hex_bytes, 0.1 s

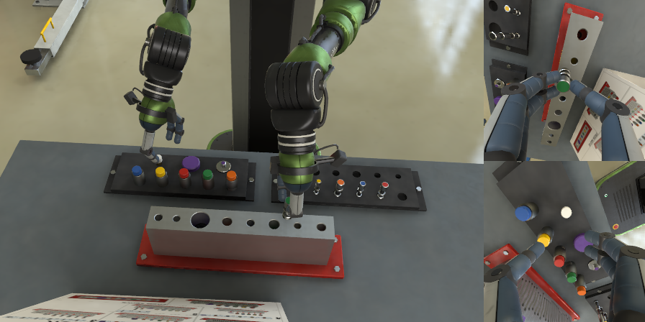R -178 756 669, 0 100 0, 47 0 88, 55, tips 0 -36 146, 12 35 147, -12 35 147. L 89 674 462, 0 100 5, 9 5 -99, 11, tips 0 15 145, 12 -13 146, -12 -13 146. Base. Camera 861, 0 77 64, 100 0 0

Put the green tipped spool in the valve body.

8008008008008008009068008008008008008008008008007D881781B800800800FFF800800800800800800800800800800800800
